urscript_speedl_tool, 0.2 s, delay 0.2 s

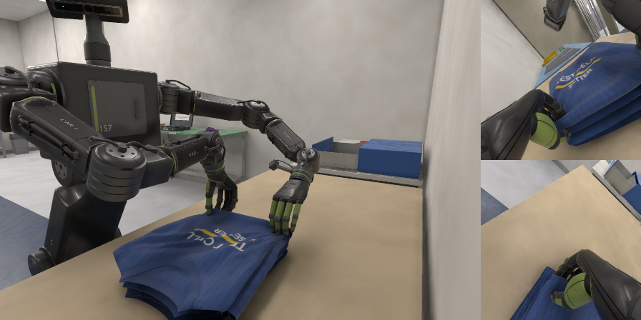R -81 327 794, -17 96 -24, 51 29 81, 27, tips 15 24 125, 21 64 126, 4 67 126, -13 64 121, -28 66 109. L 102 327 674, -17 95 -24, 52 30 80, 23, tips 15 -27 124, 21 -65 126, 4 -65 125, -12 -65 122, -28 -67 109. Base. Camera 1202, 0 21 98, 100 0 0

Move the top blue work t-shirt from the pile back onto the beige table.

speedl(in_tool([0.000, -0.016, -0.003, 0.00, 0.00, 0.00]), a=5) # right
rq_move(235) # right
set_thumb([0.000, 0.010, 0.001]) # right
set_index([0.000, -0.008, 0.000]) # right
set_middle([0.000, -0.018, 0.001]) # right
set_ring([0.000, -0.016, 0.000]) # right
set_little([0.000, -0.016, 0.000]) # right
speedl(in_tool([-0.003, -0.014, -0.002, 0.00, 0.00, 0.00]), a=5) # left
rq_move(255) # left
set_thumb([-0.004, -0.011, 0.000]) # left
set_index([0.000, 0.020, -0.003]) # left
set_middle([0.000, 0.013, -0.001]) # left
set_ring([0.000, 0.015, 0.000]) # left
set_little([0.000, 0.016, 0.000]) # left
set_base([0.000, 0.000, 0.00])
